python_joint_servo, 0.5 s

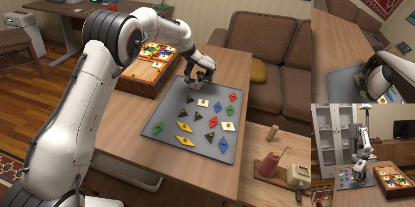R joints 18 43 70 -51 54 53, 765 -320 27, -1 0 -100, 43 -90 0, 5, tips 24 48 154, 26 86 156, 8 62 105, -14 57 93, -30 55 84. Torso joints 342. Base. Camera -87 -218 578, 77 8 -63, 13 -99 3
arm.servo_j([0.321, 0.743, 1.222, -0.895, 0.946, 0.922])
arm.gripper.move(0.005)
arm.move_thumb(0.024, 0.048, 0.154)
arm.move_index(0.026, 0.086, 0.156)
arm.move_middle(0.008, 0.062, 0.105)
arm.move_ring(-0.014, 0.057, 0.093)
arm.move_little(-0.030, 0.055, 0.084)
torso.move(0.342)
base.move(0.000, 0.000, 0.000)

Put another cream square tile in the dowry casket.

arm.servo_j([0.320, 0.755, 1.232, -0.902, 0.925, 0.947])
arm.gripper.move(0.003)
arm.move_thumb(0.024, 0.050, 0.154)
arm.move_index(0.026, 0.084, 0.156)
arm.move_middle(0.008, 0.062, 0.106)
